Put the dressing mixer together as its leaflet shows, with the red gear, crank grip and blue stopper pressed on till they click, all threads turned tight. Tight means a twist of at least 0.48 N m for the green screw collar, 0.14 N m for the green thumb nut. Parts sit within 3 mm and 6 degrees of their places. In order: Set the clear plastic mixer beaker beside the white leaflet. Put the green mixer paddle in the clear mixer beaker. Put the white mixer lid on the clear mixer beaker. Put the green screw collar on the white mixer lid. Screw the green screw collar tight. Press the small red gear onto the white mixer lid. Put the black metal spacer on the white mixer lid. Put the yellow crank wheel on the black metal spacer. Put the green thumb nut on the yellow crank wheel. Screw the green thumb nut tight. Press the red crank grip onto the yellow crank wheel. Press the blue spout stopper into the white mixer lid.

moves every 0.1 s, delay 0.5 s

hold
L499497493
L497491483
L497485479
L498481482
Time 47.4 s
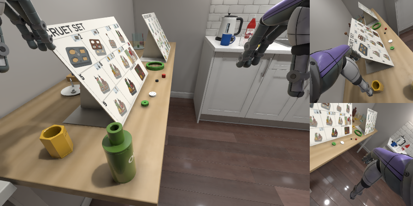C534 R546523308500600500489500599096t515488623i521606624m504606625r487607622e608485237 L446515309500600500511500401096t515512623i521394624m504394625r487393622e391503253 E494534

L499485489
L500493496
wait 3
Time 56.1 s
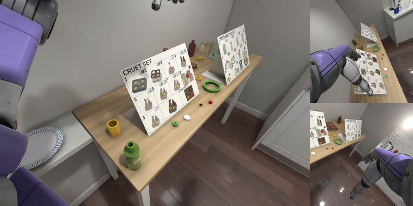C542 R593524289500600500547500588096t515488623i521606624m504606625r487607622e594476193 L506508340500600500453500412096t515512623i521394624m504394625r487393622e439511324 E528542

B514476502
B512479502
B510483502
B507488501
B505491501
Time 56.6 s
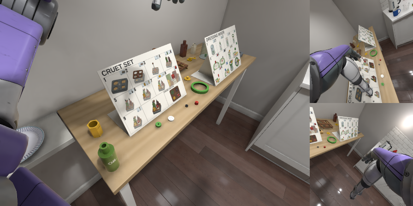C542 R593524289500600500547500588096t515488623i521606624m504606625r487607622e594476193 L506508340500600500453500412096t515512623i521394624m504394625r487393622e439511324 E528542

B503495500
B502498500
B505499501
B511498501
B517496502
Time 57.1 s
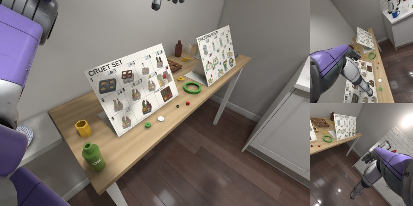C542 R593524289500600500547500588096t515488623i521606624m504606625r487607622e594476193 L506508340500600500453500412096t515512623i521394624m504394625r487393622e439511324 E528542

B523494502
B528493503
B533491503
B538490503
B543489504
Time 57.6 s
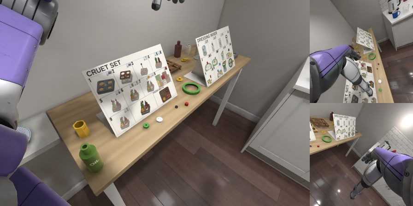C541 R594524289500600500547499588096t515488623i521606624m504606625r487607622e595476193 L506508340501600500453500412096t515512623i521394624m504394625r487393622e440511325 E528542

B547488504
B551487505
B555487505
B559486506
B563484506
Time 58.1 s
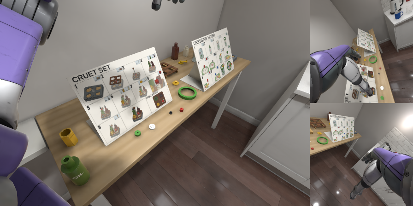C541 R594524289500600500547499588096t515488623i521606624m504606625r487607622e594476193 L506508340501600500453500412096t515512623i521394624m504394625r487393622e440511324 E528542

B567483506
B569483506
B570483506
B571483507
B572482507
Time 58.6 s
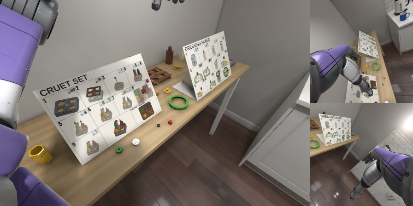C541 R594524289500600500547499588096t515488623i521606624m504606625r487607622e594476193 L506508340501600500453500412096t515512623i521394624m504394625r487393622e440511324 E528542

B574482507
B572482506
B574482507
B571482507
B571482507
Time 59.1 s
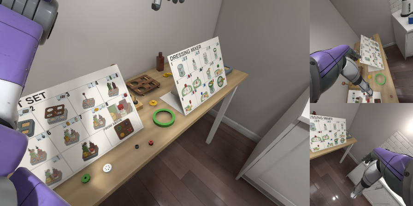C542 R593524289500600500547500588096t515488623i521606624m504606625r487607622e594476193 L506509340500600500453500412096t515512623i521394624m504394625r487393622e439511324 E528542

B568483506
B567484506
B565484506
B561485506
B558486505
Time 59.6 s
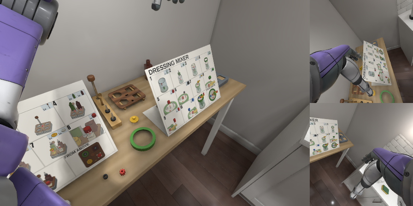C542 R593524289500600500547500588096t515488623i521606624m504606625r487607622e594476193 L506508340500600500453500412096t515512623i521394624m504394625r487393622e439511324 E528542

B554487505
B551487505
B545488504
B541489504
B536491503
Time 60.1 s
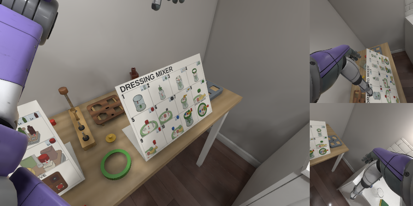C542 R593524289500600500547500588096t515488623i521606624m504606625r487607622e594476192 L506509340500600500453500412096t515512623i521394624m504394625r487393622e439511323 E528542

B531493503
B526494502
B521495502
B515496501
B508498501
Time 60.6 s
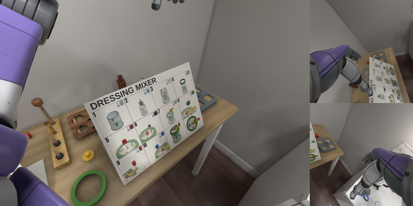C542 R593524289500600500547500588096t515488623i521606624m504606625r487607622e594476192 L506509340500600500453500412096t515512623i521394624m504394625r487393622e439511324 E528542

B503499501
hold
hold
hold
hold
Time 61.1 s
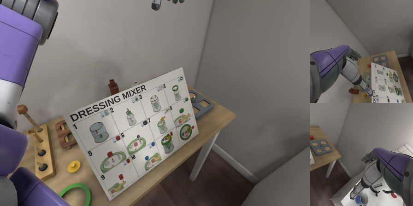C542 R593524289500600500547500588096t515488623i521606624m504606625r487607622e594476192 L506509340500600500453500412096t515512623i521394624m504394625r487393622e439511323 E528542

Lt500501499i500498499
Lt500508497i500491496m500495498r500498499
Lt499515492i500485491m500486492r500491495
Lt501520487i500479486m500484489r500485490
Lt502517486i500482485m500485488r500483488
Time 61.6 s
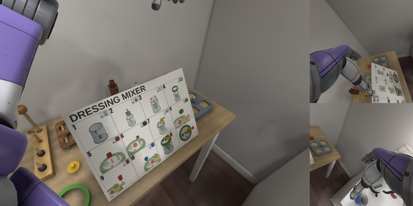C542 R593524289500600500547500588096t515488623i521606624m504606625r487607622e594476193 L506508340500600500453500412096t515512623i521394624m504394625r487393622e439511324 E528542

Lt499510491i500489489m500491492
Lt499504495m500492493r500492494
Lr500494495
hold
Le495494497
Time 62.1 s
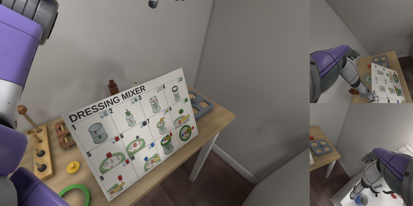C542 R593524289500600500547500588096t515488623i521606624m504606625r487607622e594476193 L506508340500600500453500412096t515526616i521381618m504382619r487385617e439511324 E528542

Le487488493
Le482482489
Le483481488
Le485480487
Le487481487
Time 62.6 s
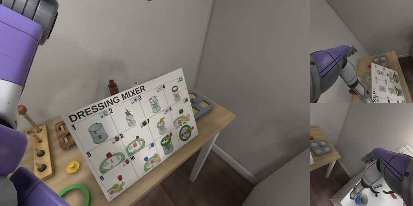C542 R593524289500600500547500588096t515488623i521606624m504606625r487607622e594476193 L506508340500600500453500412096t515536606i521371607m504370608r487370605e439511324 E528542

Le486481486
Re500500500 Le488481485
Le491481485
Le492482485
Le491484485
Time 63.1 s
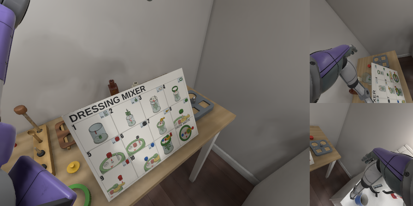C542 R594524289500600500547500588096t515488623i521606624m504606625r487607622e594476193 L506509340500600500453500412096t515536606i521371607m504370608r487369605e432502319 E528542

hold
hold
hold
hold
hold
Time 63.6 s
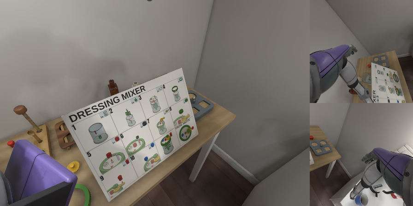C542 R594524289500600500547500588096t515488623i521606624m504606625r487607622e594476193 L506509340500600500453500412096t515536606i521371607m504370608r487369605e426492311 E528542

L496504511500502500500t500497504i500504504m500504504r500504504
L492508523500504500500t500491508i500510508m500509508r500510508
L488513537500506500500t500488509i500513510m500511510r500513510e493513505
L487516545500508500500t500489508i500506505m500510508r500506504
L485519550500509500500i500505504m500505504r500505504
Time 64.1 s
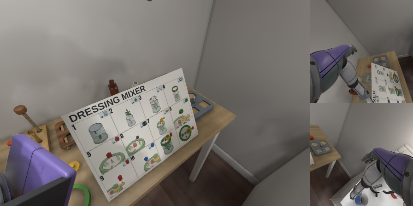C542 R594524289500600500547500588096t515488623i521606624m504606625r487607622e594476193 L506509340501600500453500412096t515536606i521371607m504370608r487369605e425490309 E528542

L485523551500509500500t500499501i500502501m500501500
L485528549501509500500t500493502i500511504m500505500
L486534545501509500500t500504497i500501501m500501501
L488541538501509500500t500501500i500499500e499520508
L490547532501509500500t500494502i500502501m500501501e498521507
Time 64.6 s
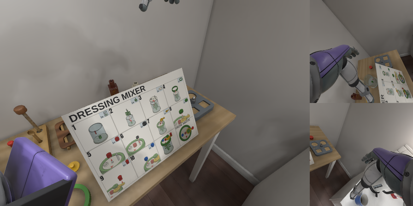C542 R594524289500600500547500588096t515488623i521606624m504606625r487607622e594476193 L502513354500600499446500416096t515525615i521382617m504381618r487381614e423495311 E528542

L493552522501509500500t500501500i500499499m500499500e496522506
L496557514500509500500t500501499e495524505
L498554507500507500500e494522503
L499548502
L500537500
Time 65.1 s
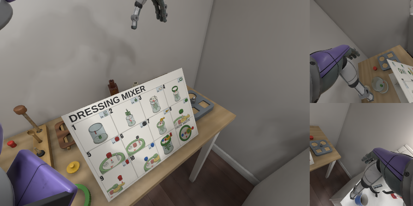C542 R594524289500600500547500588096t515488623i521606624m504606625r487607622e594476193 L494530378500600499432500427096t515523617i521385619m504384620r487383616e423506317 E528542

L500526499m500501500
L500513500
hold
hold
hold
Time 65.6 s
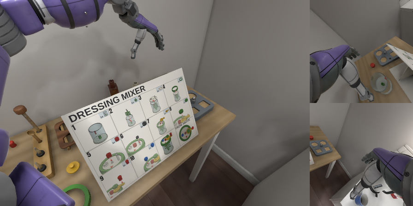C542 R593524289500600500547500588096t515488623i521606624m504606625r487607622e594476192 L492557385500600500423500436096t515522617i521385618m504383620r487383616e421518319 E528542

L499513501500501500500
L497527503
L496540503
L498546503e500512501
L499549501
L500546500
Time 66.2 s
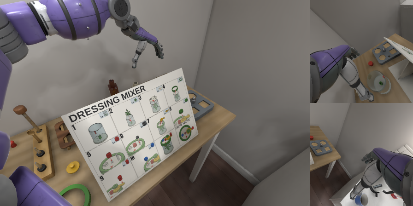C542 R593524289500600500547500588096t515488623i521606624m504606625r487607622e594476193 L492564385500600500423500436096t515522617i521385618m504384620r487383616e420520319 E528542

L500540499
L500530500
L500525500
L500522500
L500513500
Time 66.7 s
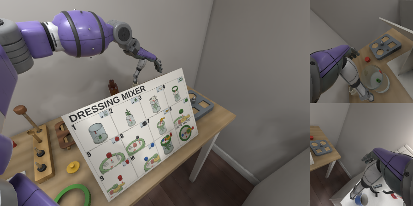C542 R593524289500600500547500588096t515488623i521606624m504606625r487607622e594476193 L491584387500600500423500436096t515522617i521385618m504384620r487383616e420527320 E528542

hold
hold
hold
Lt500496503i500504503m500505503r500506503
hold
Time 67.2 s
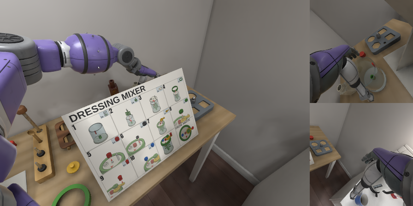C542 R594524289500600500547500588096t515488623i521606624m504606625r487607622e594476193 L490601387500600500423499436096t515522617i521385618m504384620r487383616e422534321 E528542

Li500505503m500505503r500506503
Lt500497501i500506503m500505503r500504503
Lt500494503i500506503m500505503r500504502
Lm500505502r500504502
Lt500495502i500504502m500505501r500505501
Lt500494502i500503501m500505500r500504501
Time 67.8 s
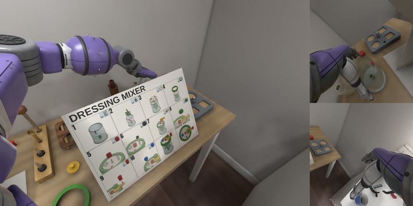C542 R594524289500600500547500588096t515488623i521606624m504606625r487607622e594476193 L490602387500600500423500436096t515520619i521387620m504387622r487387618e422534321 E528542

Li500499500m500505500r500506500
Lm500505500r500505500
Lm500505500r500505500
Lt500498501m500501500r500505500
Lt500488502i500506502m500503500r500502500
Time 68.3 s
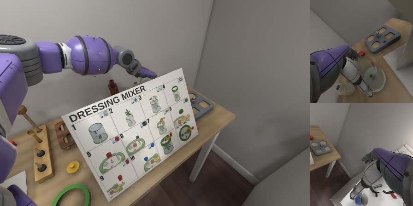C542 R594524289500600500547500588096t515488623i521606624m504606625r487607622e594476193 L490602387500600500423500436096t515513623i521394624m504395625r488393621e422534321 E528542

Lt500477504i500512504m500506501
Lt501468504i500516504m500509501r500499500
Lt501469504i499513503
Li499513503m500511500
Lt500474502i499513503m501512500r500501500
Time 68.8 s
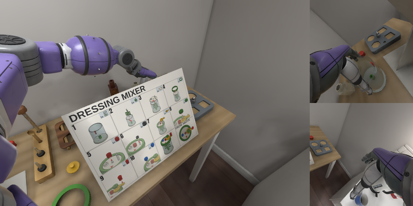C542 R594524289500600500547500588096t515488623i521606624m504606625r487607622e594476193 L490602387500600500423500436096t515510624i521393624m504399625r488401621e422534321 E528542

Li499514503r500502501
hold
hold
L500488500i499512503r500505500
L500473500e496488498
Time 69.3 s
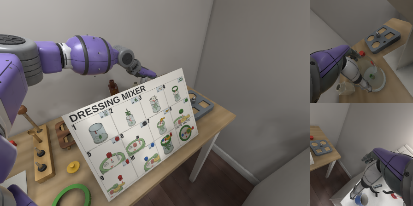C542 R594524289500600500547500588096t515488623i521606624m504606625r487607622e594476193 L490602387500600500423500436092t516504625i521396624m503398625r488401621e422534321 E528542

L501455501e495481497
L500445500t499476502r501500500e496480497
L501439500e497481497
L500437500e499479497
L500439500t499476502m501512501r500503500e502479498
L501435500e504476497
